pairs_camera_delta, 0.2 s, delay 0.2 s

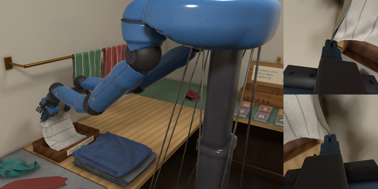R -437 83 1559, -50 67 55, -69 -69 22, 3. L -523 126 1432, -50 66 56, 68 70 -22, 3. Base. Camera 769, 2 -94 -33

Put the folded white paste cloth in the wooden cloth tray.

R: position x=+15 y=+31 z=+2 rotation rx=-1.5 ry=+1.1 rz=-1.9 grip=-3 | L: position x=+15 y=+31 z=+2 rotation rx=-1.7 ry=+0.6 rz=-1.8 grip=+2 | base forward=+0 left=+0 turn_left=+0.0
